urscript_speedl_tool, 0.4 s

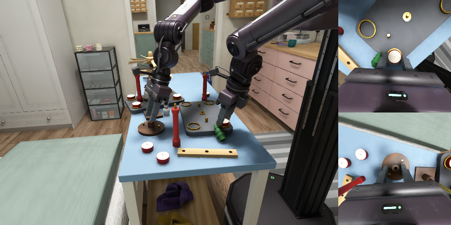R -80 314 626, -31 94 -14, -41 0 91, 38. L 175 328 601, -18 96 19, 72 0 70, 37. Base. Camera 1193, -2 44 90, 100 4 0

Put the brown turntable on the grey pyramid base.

speedl(in_tool([-0.022, 0.006, 0.060, 0.01, -0.02, 0.00]), a=5) # right
rq_move(218) # right
speedl(in_tool([0.002, -0.001, 0.000, -0.01, 0.01, 0.00]), a=5) # left
rq_move(142) # left
set_base([0.000, 0.000, 0.000])
